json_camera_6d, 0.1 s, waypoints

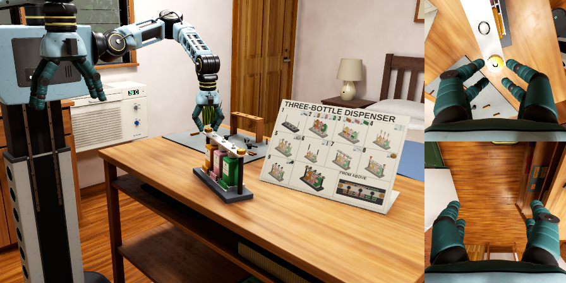R -300 -91 816, -1 95 31, 74 -20 64, 112, tips 19 -66 131, 19 66 131, -19 66 131, -19 -66 131. L -16 -54 1400, 0 95 30, -99 3 -12, 34, tips 19 25 131, 19 -25 131, -19 -20 130, -19 19 130. Base. Camera 548, 1 -95 -31
{"right": {"position": [-0.300, -0.091, 0.816], "rotation": [-0.671, -0.232, 0.704, 0.741, -0.200, 0.641], "gripper": 0.112, "thumb": [0.019, -0.066, 0.131], "index": [0.019, 0.066, 0.131], "middle": [-0.019, 0.066, 0.131], "ring": [-0.019, -0.066, 0.131]}, "left": {"position": [-0.016, -0.054, 1.400], "rotation": [0.123, 0.303, -0.945, -0.992, 0.035, -0.118], "gripper": 0.034, "thumb": [0.019, 0.025, 0.131], "index": [0.019, -0.025, 0.131], "middle": [-0.019, -0.020, 0.130], "ring": [-0.019, 0.019, 0.130]}, "base": [0.000, 0.000, 0.000]}

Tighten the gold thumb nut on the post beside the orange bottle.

{"right": {"position": [-0.300, -0.091, 0.816], "rotation": [-0.671, -0.231, 0.704, 0.741, -0.201, 0.641], "gripper": 0.112, "thumb": [0.019, -0.066, 0.131], "index": [0.019, 0.066, 0.131], "middle": [-0.019, 0.066, 0.131], "ring": [-0.019, -0.066, 0.131]}, "left": {"position": [-0.017, -0.054, 1.400], "rotation": [0.157, 0.302, -0.940, -0.988, 0.044, -0.151], "gripper": 0.034, "thumb": [0.019, 0.025, 0.131], "index": [0.019, -0.025, 0.131], "middle": [-0.019, -0.024, 0.130], "ring": [-0.019, 0.023, 0.130]}, "base": [0.000, 0.000, -0.001]}
